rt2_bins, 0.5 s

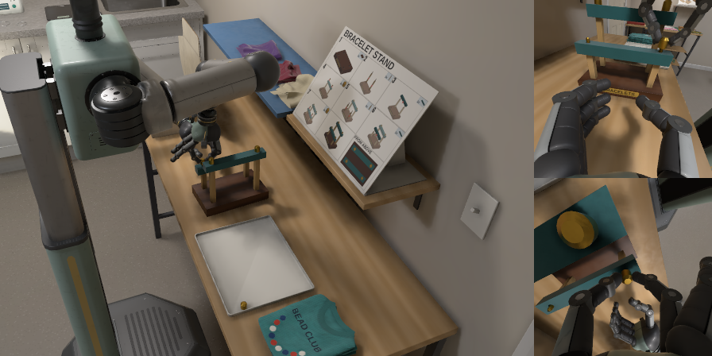R 342 100 156, -8 4 -100, -95 31 9, 12, tips 0 -10 144, 23 102 130, 0 20 146, -23 102 130. L 386 232 90, 20 -94 -26, -98 -21 0, 36, tips 0 28 144, 23 -26 147, 0 -26 146, -23 -26 146. Base. Camera -21 -1181 1113, 33 72 -61, 92 -39 3

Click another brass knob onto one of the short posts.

0 128 128 124 128 128 128 255 128 128 128 128 128 128 128 128 128 128 128 128 128 128 128 128 128 128 182 128 128 128 128 128 128 128 128 128 128 128 128 128 128 128
